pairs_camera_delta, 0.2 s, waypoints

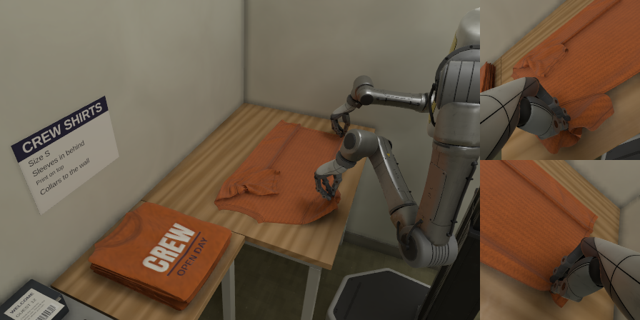R 460 -119 1616, 25 86 45, -87 0 49, 0, tips 17 42 135, 26 54 135, 9 56 136, -12 51 131. L 310 112 1224, 22 86 47, 88 4 -48, 0, tips 18 -47 134, 26 -56 136, 4 -54 135, -11 -51 132. Base. Camera 854, 0 -83 -56

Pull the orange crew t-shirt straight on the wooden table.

R: position x=-7 y=-9 z=-3 rotation rx=-2.7 ry=+2.8 rz=-4.1 thumb thumb_x=+6 thumb_y=+44 thumb_z=-25 index index_x=-6 index_y=-22 index_z=-12 middle middle_x=-5 middle_y=-15 middle_z=-8 ring ring_x=+0 ring_y=+0 ring_z=+0 | L: position x=-14 y=-18 z=-6 rotation rx=-0.6 ry=+0.5 rz=-0.6 thumb thumb_x=+6 thumb_y=-41 thumb_z=-25 index index_x=-8 index_y=+27 index_z=-14 middle middle_x=+1 middle_y=+11 middle_z=-6 | base forward=+0 left=+1 turn_left=+0.0
